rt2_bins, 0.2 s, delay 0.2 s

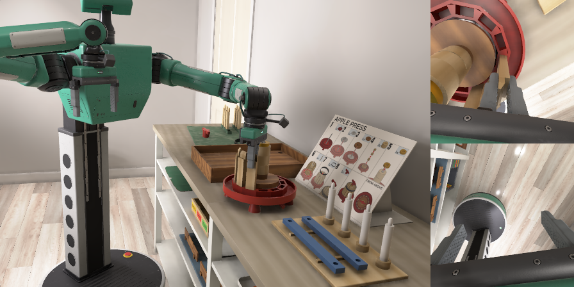R 463 -329 321, 0 0 -100, 0 -100 0, 110. L 747 50 149, 1 0 -100, 20 -98 1, 13. Base. Camera 1413 -971 530, -61 75 -26, 77 64 5

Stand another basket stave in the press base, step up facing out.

0 128 128 128 128 128 128 0 128 128 128 128 128 128 162 128 128 128
